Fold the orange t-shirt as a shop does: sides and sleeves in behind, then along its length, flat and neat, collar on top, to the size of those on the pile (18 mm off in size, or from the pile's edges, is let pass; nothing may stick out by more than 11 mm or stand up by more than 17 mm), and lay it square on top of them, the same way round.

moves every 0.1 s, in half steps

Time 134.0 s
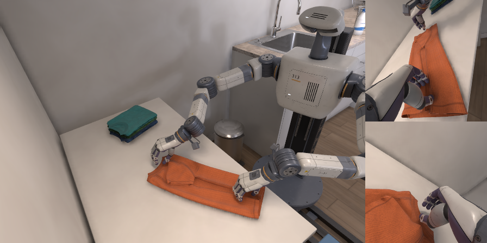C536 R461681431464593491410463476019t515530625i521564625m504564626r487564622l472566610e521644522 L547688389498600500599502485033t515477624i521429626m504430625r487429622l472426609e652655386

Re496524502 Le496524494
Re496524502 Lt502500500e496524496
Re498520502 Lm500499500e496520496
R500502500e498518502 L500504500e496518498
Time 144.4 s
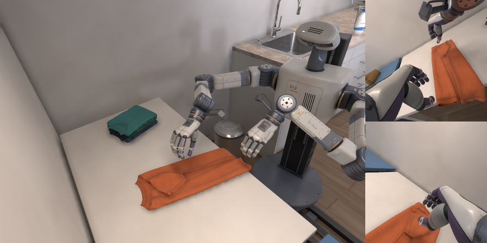C536 R493654414484589458436458435034t515522625i521571625m504571626r487572622l473573610e518641531 L556660421478597503577516561041t515481624i521425626m504424625r487424622l472422609e643653386

R599494525503498488500i500502500l500502500 L548482460502496510500i500499500
R597496526503498488500t500497500i500503500m500503500r500503500l500503500 L548484460502496508500i500499500m500499500r500498500l500498500
R595500526501498486500 L546488462502496508500
R589500526501498488500t500497500i500502500m500503500r500502500l500503500 L544488462502498508500t500501500i500499500m500499500
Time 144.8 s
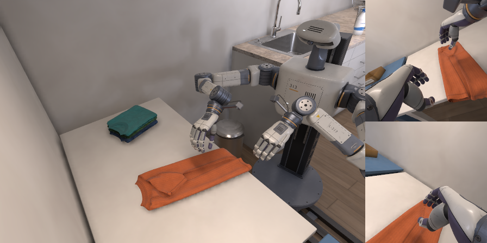C536 R513653420492591459434464434039t515520625i521574625m504574626r487575622l473576610e518641535 L566657413471596504575520563044t515483624i521424626m504423625r487423622l472421610e656654381

R585502524503498488500e498494508 L542492464502498508500
R583502522502500490500t500497500i500502500m500502500r500502500l500502500 L540492464502498508500t500502500i500498500m500499500r500499500l500499500
R577502522502500490500i500502500 L538494466502496508500
R571504521502498492500t500498500i500503500m500502500r500503500l500502500 L533494470502498506500m500498500r500498500l500498500
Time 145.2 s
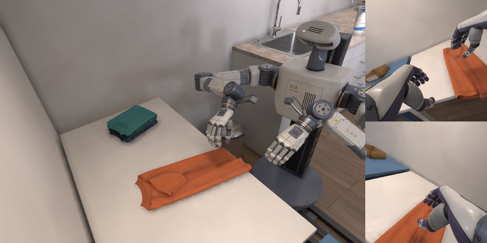C536 R530653425498591459431469434044t515517625i521576625m504576626r487577622l473579610e518640536 L574655406465594505572523565047t515484624i521422626m504422625r487422622l472420610e669656378

R563504517502498492500 L531496475502498506500
R557504515502500494500t500498500i500503500m500503500r500503500l500503500 L527498477502498506500t500501500i500499500e550500496
R549504514502500494500i500502500 L525500479500498504500
R535502510 L517498485
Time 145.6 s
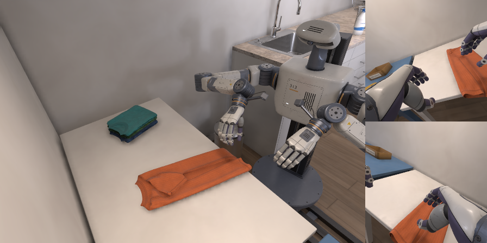C536 R542654428502592460430473434049t515515625i521579625m504579626r487580622l473582610e518640534 L580654401462592505570526566049t515485624i521421626m504421625r487420622l472418610e679657377

R516502505 L508500494500500502500
hold
L500500500
hold
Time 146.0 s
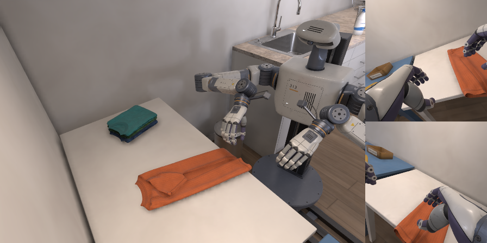C536 R544654429503592460430473433050t515515625i521579625m504580626r487580622l473582610e518640534 L581654400461592505570526566049t515485624i521421626m504421625r487420622l472418610e681657377

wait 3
R500498500
hold
hold
R500500500500500498500
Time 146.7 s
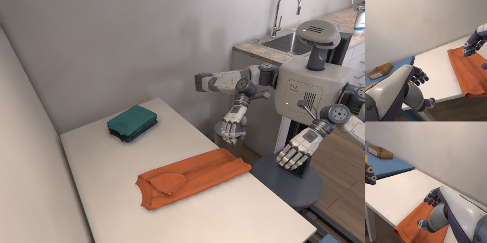C536 R544654429503592460430473433050t515515625i521579625m504580626r487580622l473582610e518640534 L581654400461592505570526566049t515485624i521421626m504421625r487420622l472418610e681657377

hold
hold
B501503492
B502508478
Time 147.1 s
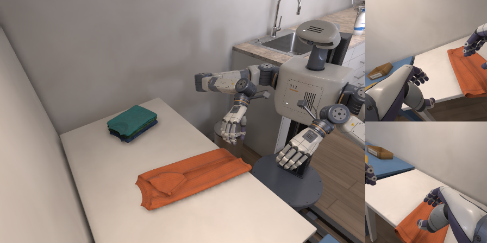C536 R544654430504592460430474434050t515515625i521579625m504580626r487580622l473582610e518640534 L580654401461592505571526566049t515485624i521421626m504421625r487420622l472418610e680657377

B503515460
B504521446
B504525436
B503526431
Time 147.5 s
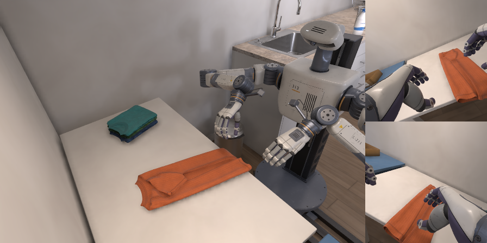C536 R537654440498592460421474445050t515515625i521579625m504580626r487580622l473582610e527640547 L569654406462592511579526555049t515485624i521421626m504421625r487420622l472418610e664657368

B501527430
B500525436
B499521445
B498515460
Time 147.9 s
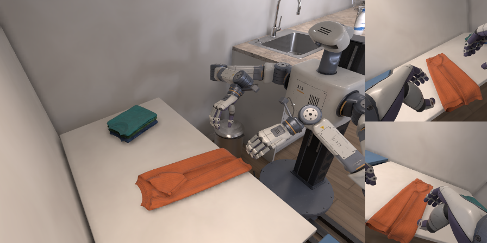C536 R533654455490592461412474461050t515515625i521579625m504580626r487580622l473582610e543640562 L558654415465592518588526539049t515485624i521421626m504421625r487420622l472418610e644657361

B499509475
hold
hold
hold
